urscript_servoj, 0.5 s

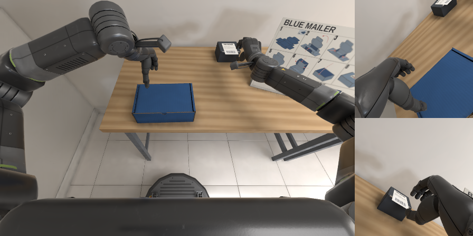R joints 71 52 -77 87 -9 -33 89, 702 -306 992, 72 0 -69, 69 0 72, 33, tips 15 23 124, 21 71 125, 4 71 125, -13 71 121, -27 74 109. L joints 90 38 -73 115 61 -89 63, 478 98 1035, 0 0 -100, -98 18 0, 83, tips 15 2 124, 21 -96 125, 4 -96 126, -13 -96 122, -28 -97 106. Torso joints 279. Base. Head 0 55. Camera 88 0 1355, 53 0 -85, 0 -100 0
servoj([1.2422, 0.9142, -1.3418, 1.5158, -0.1503, -0.5843, 1.5562]) # right
rq_move(167) # right
set_thumb([0.015, 0.023, 0.124]) # right
set_index([0.021, 0.071, 0.125]) # right
set_middle([0.004, 0.071, 0.125]) # right
set_ring([-0.013, 0.071, 0.121]) # right
set_little([-0.027, 0.074, 0.109]) # right
servoj([1.5732, 0.6689, -1.2705, 2.0151, 1.0595, -1.5517, 1.0983]) # left
rq_move(33) # left
set_thumb([0.015, 0.002, 0.124]) # left
set_index([0.021, -0.096, 0.125]) # left
set_middle([0.004, -0.096, 0.126]) # left
set_ring([-0.013, -0.096, 0.122]) # left
set_little([-0.028, -0.097, 0.106]) # left
set_torso([0.279])
set_base([0.000, 0.000, 0.0000])
set_head([-0.0021, 0.9590])

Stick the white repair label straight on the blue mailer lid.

servoj([1.2408, 0.9041, -1.3411, 1.4967, -0.1486, -0.5834, 1.5579]) # right
rq_move(168) # right
set_index([0.021, 0.070, 0.125]) # right
servoj([1.5716, 0.6580, -1.2746, 1.9996, 1.0568, -1.5487, 1.0935]) # left
set_thumb([0.014, 0.003, 0.124]) # left
set_little([-0.028, -0.096, 0.107]) # left
set_base([0.000, 0.000, -0.0002])
